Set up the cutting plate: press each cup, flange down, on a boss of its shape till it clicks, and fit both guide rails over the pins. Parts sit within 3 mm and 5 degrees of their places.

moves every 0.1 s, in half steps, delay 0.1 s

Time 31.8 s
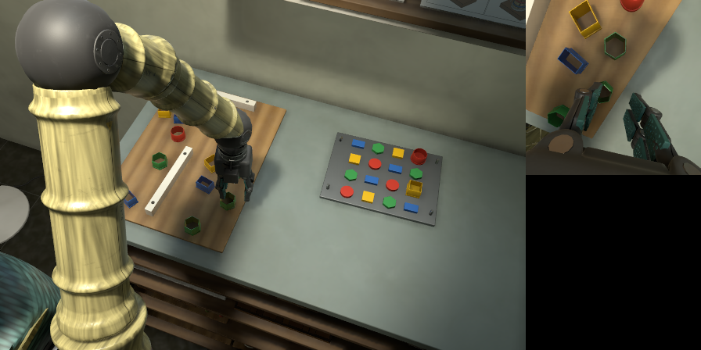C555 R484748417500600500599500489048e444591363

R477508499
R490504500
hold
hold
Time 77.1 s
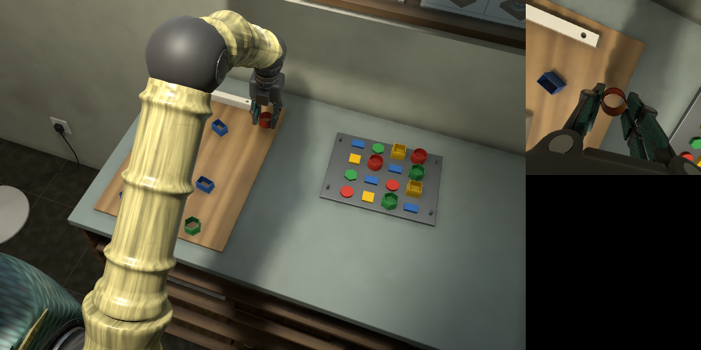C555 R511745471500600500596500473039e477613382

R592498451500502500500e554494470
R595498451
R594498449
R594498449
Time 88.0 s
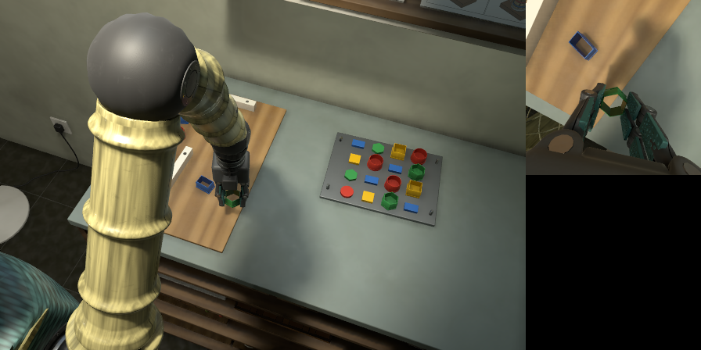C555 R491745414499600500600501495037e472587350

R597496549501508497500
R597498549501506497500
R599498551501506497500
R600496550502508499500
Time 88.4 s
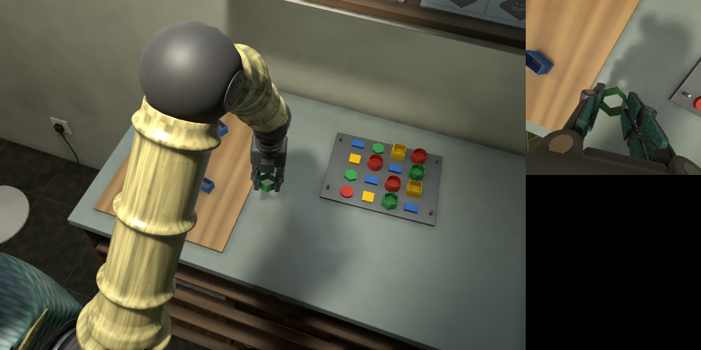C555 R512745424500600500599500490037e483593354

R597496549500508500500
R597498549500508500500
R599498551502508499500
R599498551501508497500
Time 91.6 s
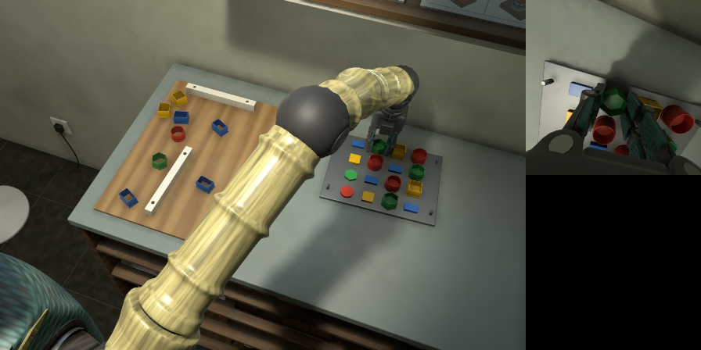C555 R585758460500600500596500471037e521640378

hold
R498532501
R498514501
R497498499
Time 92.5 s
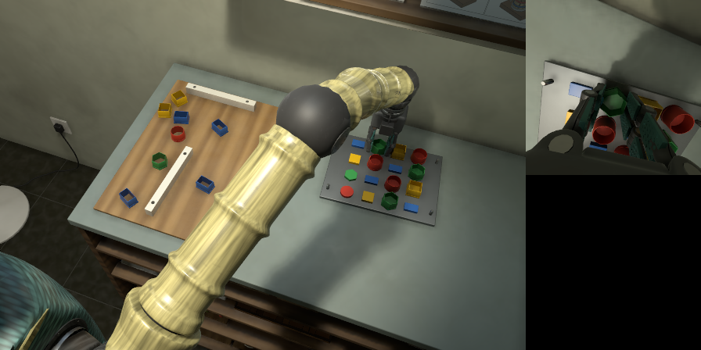C555 R585758460500600500596500471037e520639377

R497492502500500500507
hold
R499498498
R501498497
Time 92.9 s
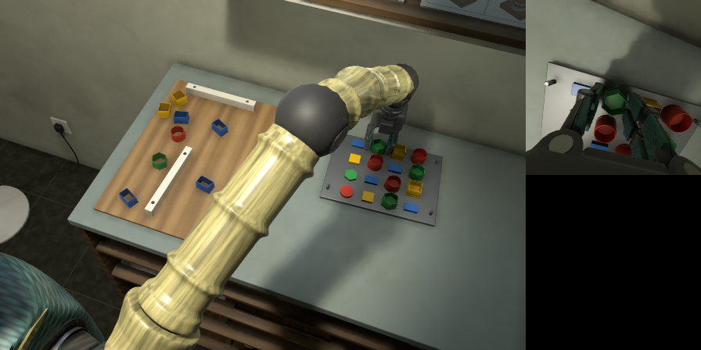C555 R584757460500600500596500471044e520639377

R499492498
R497480499
R498470501
R491466501
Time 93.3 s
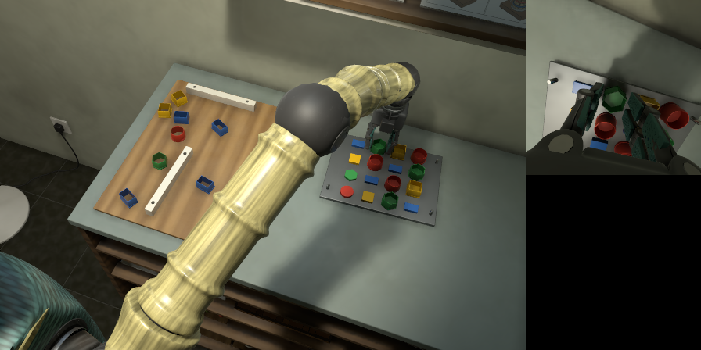C555 R584754460500600500596500471044e520637376

R477464502
R453468503500500500505
R434474507
R414482509
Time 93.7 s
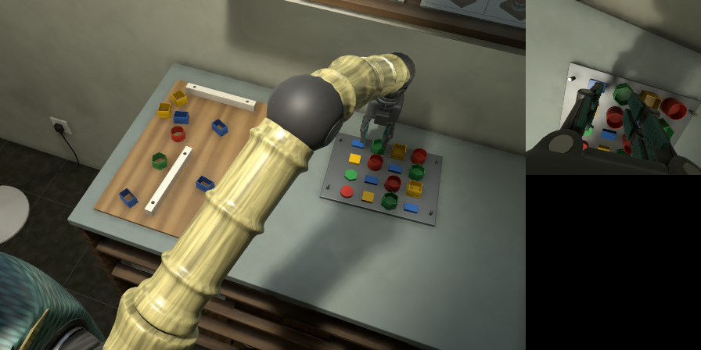C555 R576748461500600501596500471044e514630375

R398488507
R389492509498498501500
R385492509
R388496510
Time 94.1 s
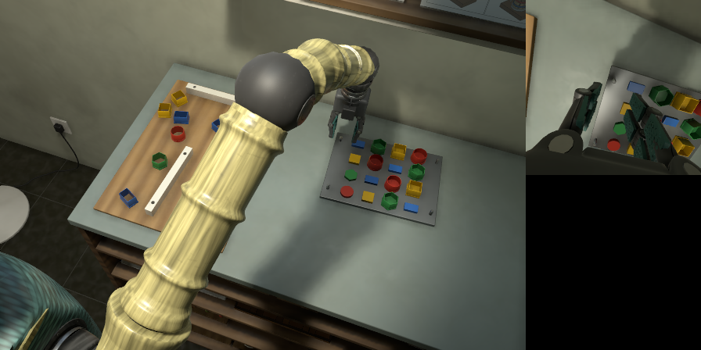C555 R553746463500600500596500472049e502620377

R388496510
R388496510
R388496510
R386498508500498500500
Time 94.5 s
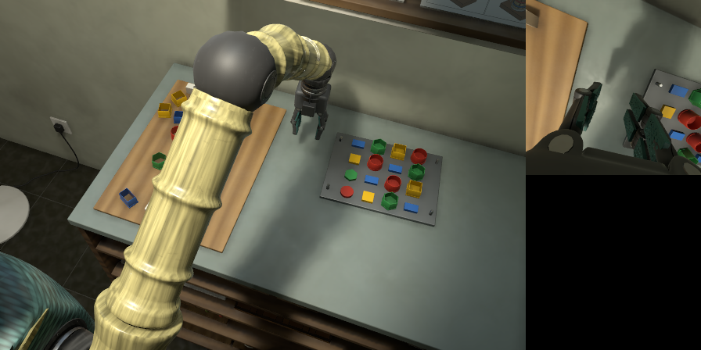C555 R528745465500600500596500472049e487613379

R388496510
R388496510
R388498510
R388498510
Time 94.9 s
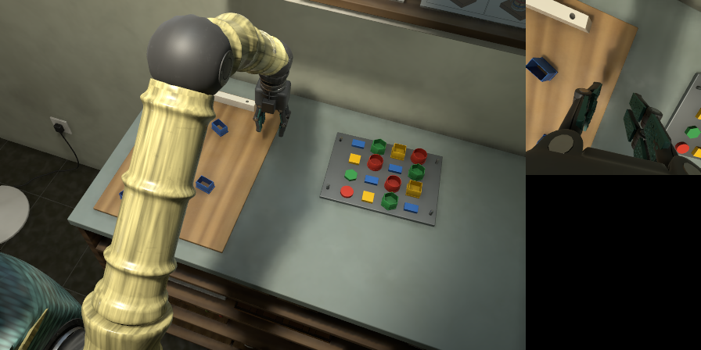C555 R504745467501600500596499472049e472609380

R386498508
R388498507499498503500
R389500509
R388504510
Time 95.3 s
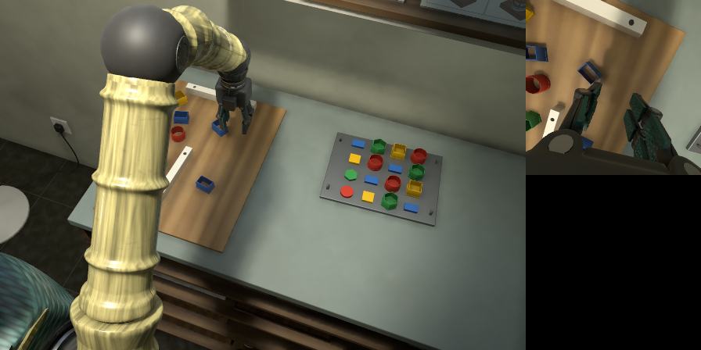C555 R480744469500600500596500473049e458606381

R388506510
R395508510
R407512506
R421514506500498500500
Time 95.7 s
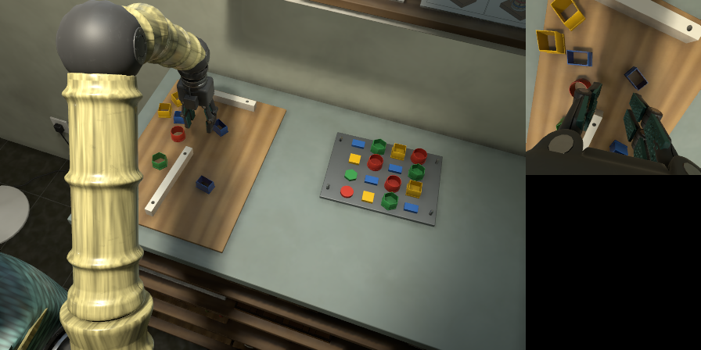C555 R457746471500600500596500473049e443607383

R434516507e474508508
R447514505e496506508
R462510502
R477506502
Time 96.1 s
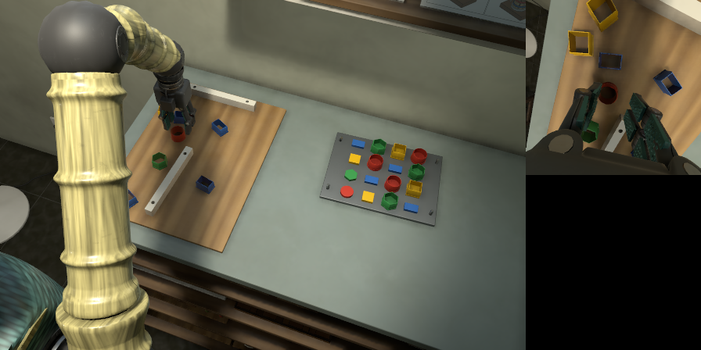C555 R445749472501600500597499474049e439608385

hold
hold
R500500500
hold
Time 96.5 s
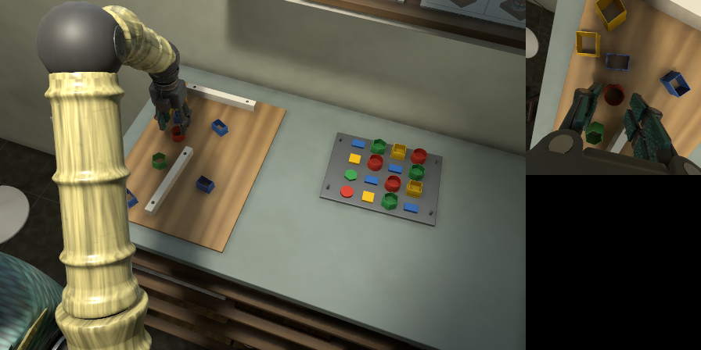C555 R444750472500600500597500474049e438608385

R500506500
R503520501
R504530499
R503532501
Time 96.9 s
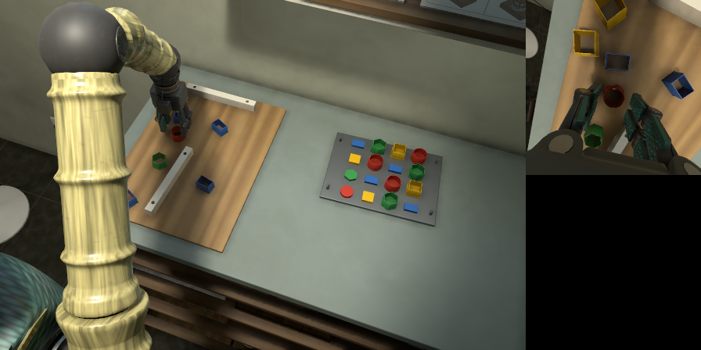C555 R444753472500600500597500474049e439610387

R500526500
R499520498
R499514498
R500506500
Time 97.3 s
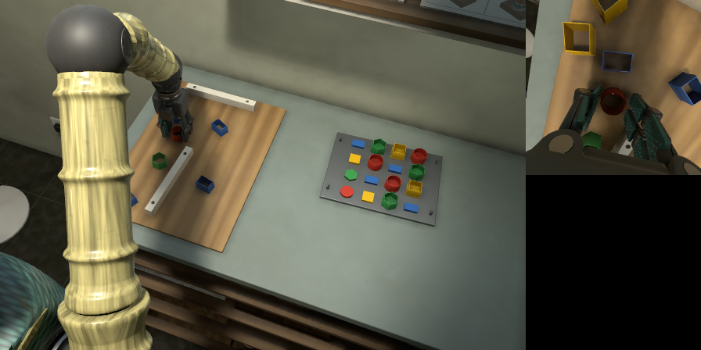C555 R444758472500600500597500474049e439613389

hold
R500498500500500500488
hold
hold
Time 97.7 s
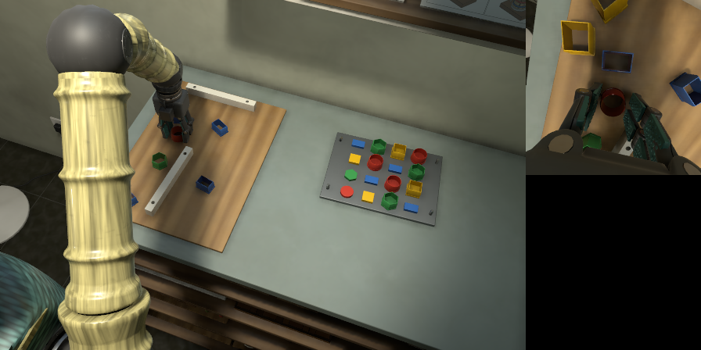C555 R444758472500600500597500474038e439613389

hold
hold
R500494500
R500484500
R499472498
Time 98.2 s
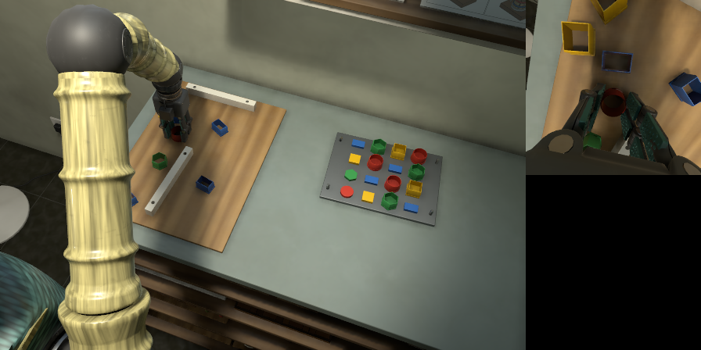C555 R444757472500600500597500474038e439612389

R501464497
R513462494
R529462489
R550470480
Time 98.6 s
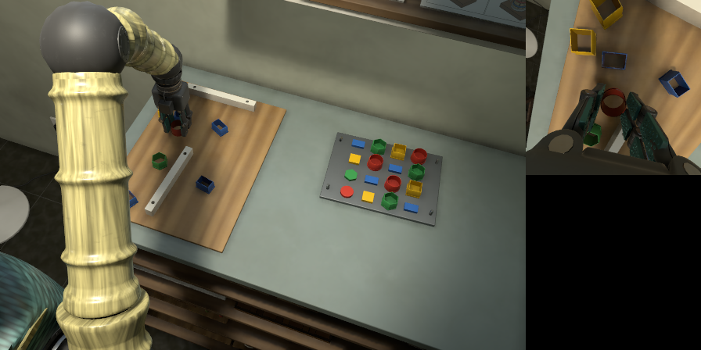C555 R447749471500600500597500474038e441607384

R565480472
R583488465
R595494461
R601494459500502500500
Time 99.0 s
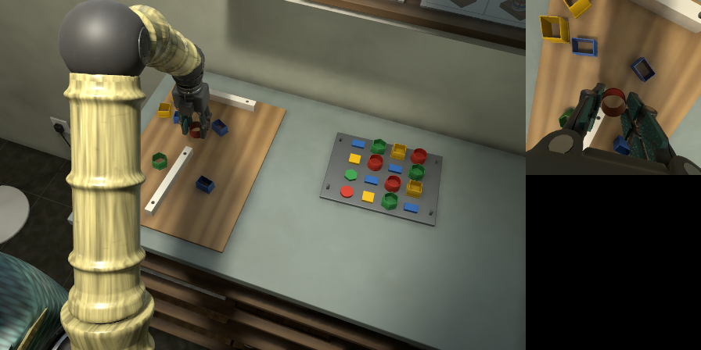C555 R464746464500600500597500474038e452603379

R600496458
R598496459
R600496458
R600496458
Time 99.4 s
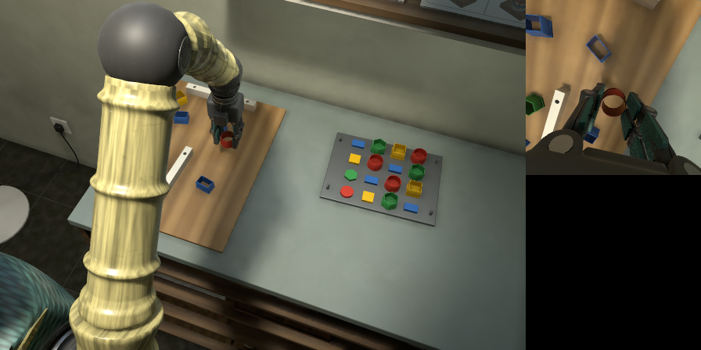C555 R486745455500600501596500473038e466600373

R600496458
R600496458499502498500
R598496459
R598498459
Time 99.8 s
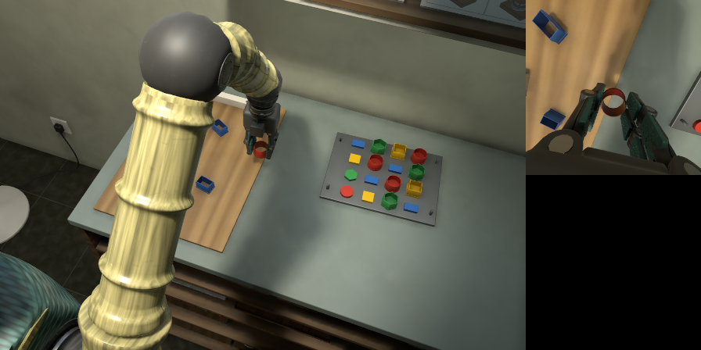C555 R508745445500600500596500472038e480600367

R600498458
R600498458500502500500
R598500459
R598504459
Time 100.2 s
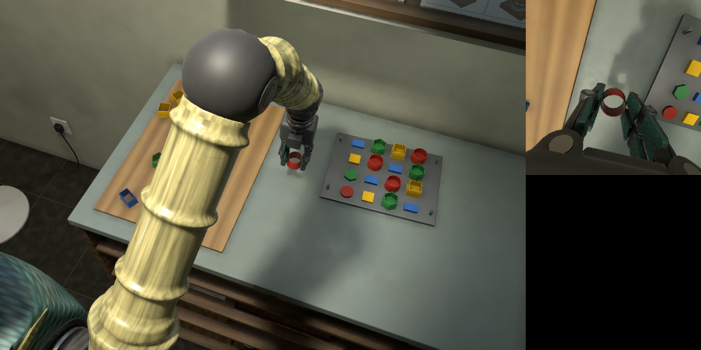C555 R530744436499600500596501472038e494601359

R599508460
R590510464
R575512468
R562512474
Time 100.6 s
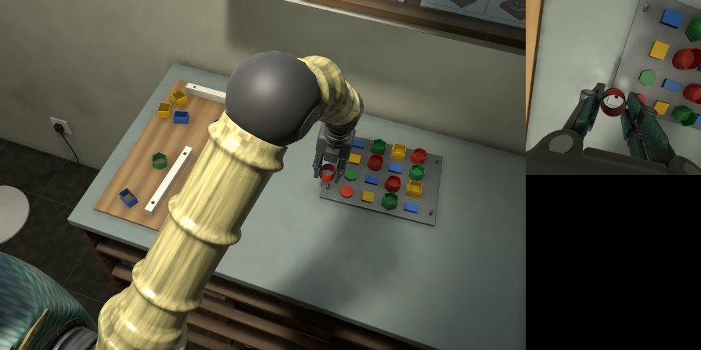C555 R549747428499600500596501472038e506604354

R551512479
R539512483
R528510488
R514504493
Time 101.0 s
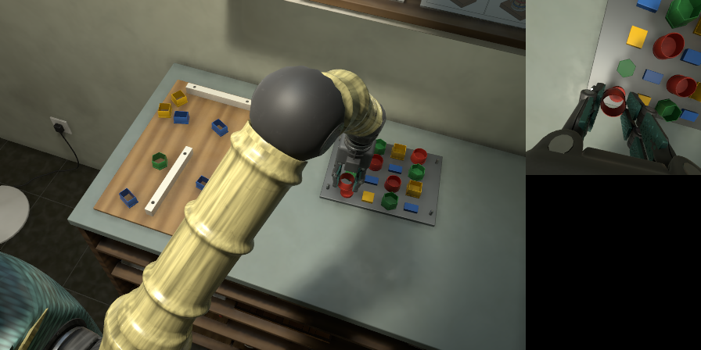C555 R559750424499600500596501472038e512607352

R503500498
hold
hold
R498512501499502498500
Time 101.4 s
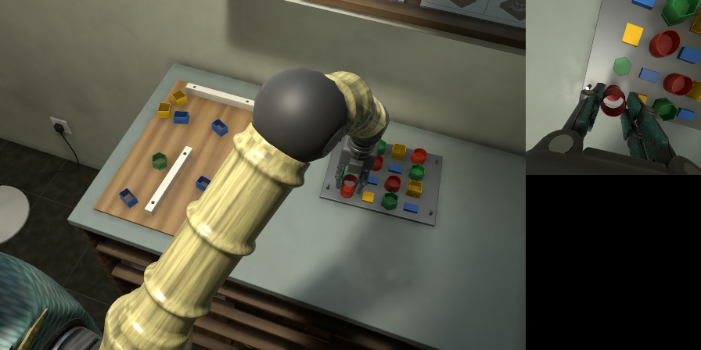C555 R559750424500600500596500472038e512607352

R498524501500502500490
R498526501500502500490
R500522500502500499490
R498518501
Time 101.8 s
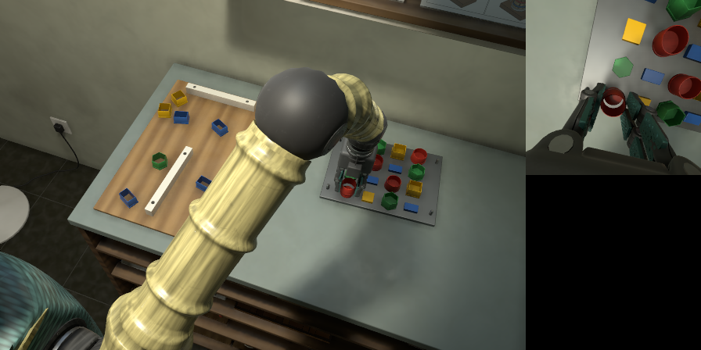C555 R559755424500600500596500471037e513610355

R497512499500500500500
R498510501
R500510500
R498514501
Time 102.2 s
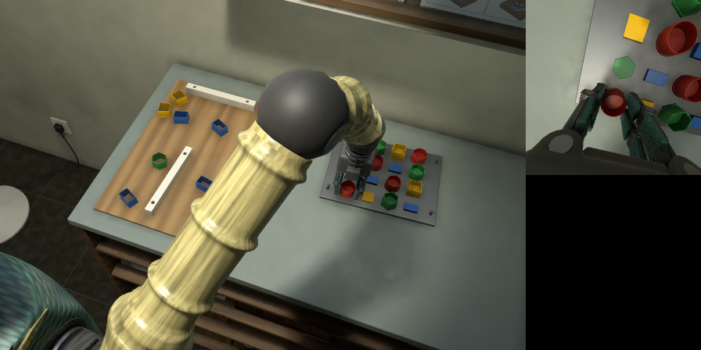C555 R559758424500600500596500471037e514611356

R498520501
R498526501
R498532501
R500534500
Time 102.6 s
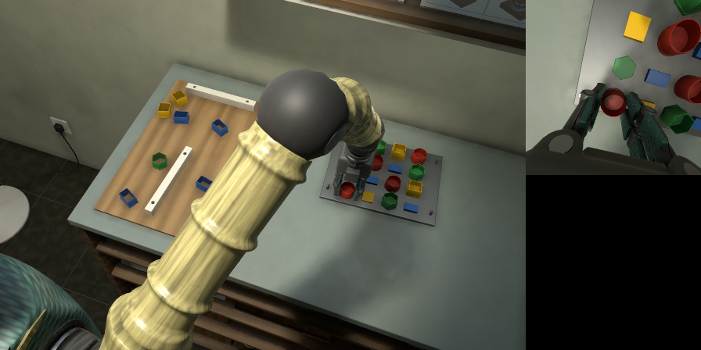C555 R559758424501600500596500471037e514612357

R500530500
R500514500
R500498500
R498494501
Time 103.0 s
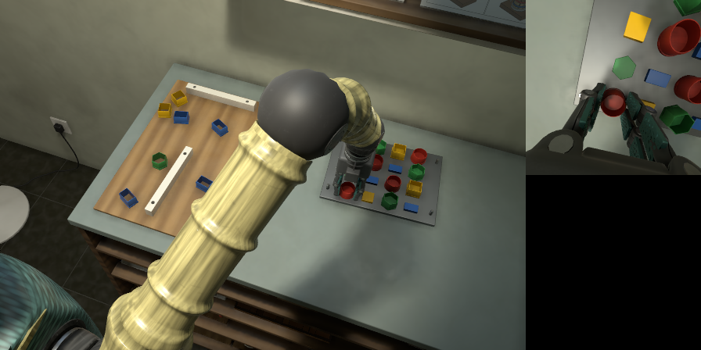C555 R559758424500600500596500471037e514611356

R498494501
hold
hold
R498494501500500500510
R498494501500500500509
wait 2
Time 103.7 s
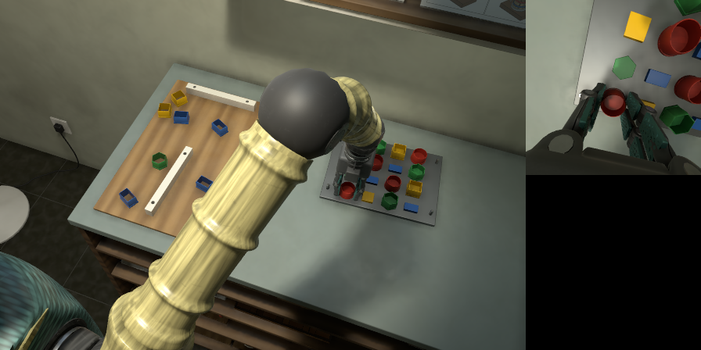C555 R559758424500600500596500471037e513611356

hold
hold
R499498498
R500492500
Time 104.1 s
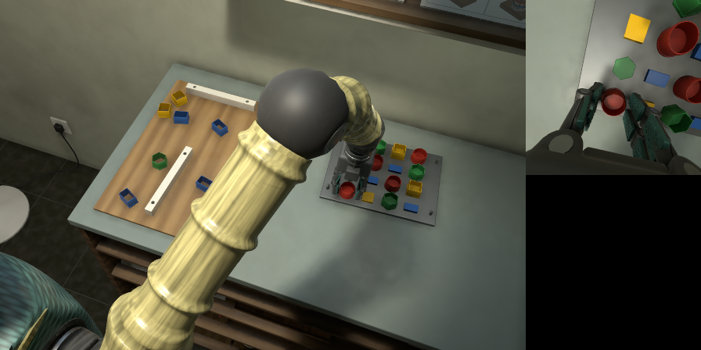C555 R559757424500600500596500471047e513611356

R500482500
R499472498
R490466500
R475464503
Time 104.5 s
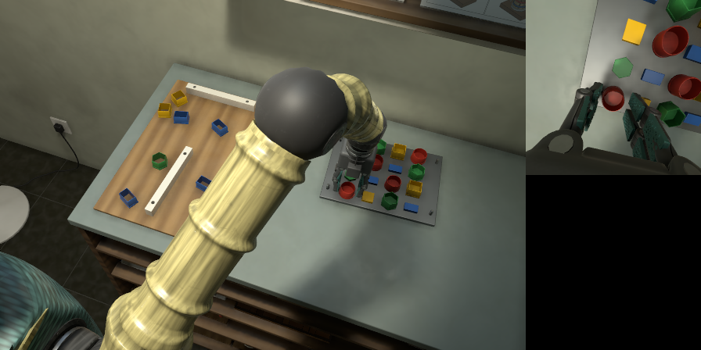C555 R559752424500600500596500471047e512608354

R455468509500496500500
R436476513500494500500
R418484515500494500500
R402488520500492500500
